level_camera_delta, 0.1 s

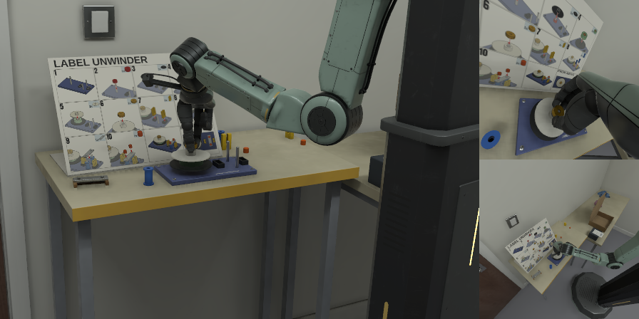R -105 440 1481, 0 100 1, 11 -1 99, 19, tips 15 36 148, 31 72 149, 9 76 150, -14 52 68. Base. Camera 1372, 1 31 95, 100 -4 0

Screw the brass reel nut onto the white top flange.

R500500500499510500486t511533487i497486495m498482492r500500500 B500500500
